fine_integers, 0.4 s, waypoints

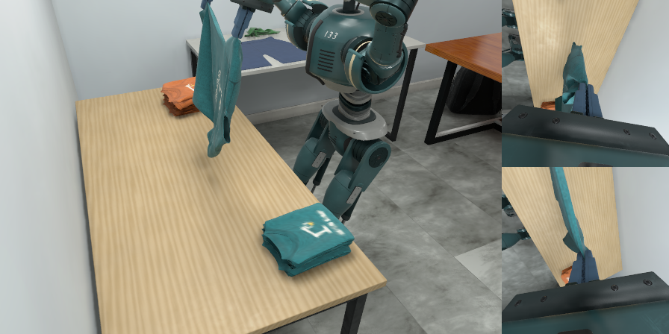R 466 -143 1324, 34 0 -94, 94 -1 34, 3. L 469 181 1327, 33 -17 -93, 94 4 33, 2. Base. Camera 792 1142 1619, -29 -77 -57, -94 35 0
46562,-14265,132363,20474,20220,3521,257,46858,18098,132724,19498,19707,1629,238,0,0,0

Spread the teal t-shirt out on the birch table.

40830,-12994,131923,21143,20488,2728,120,41570,19713,132683,20136,19958,839,0,20,25,0
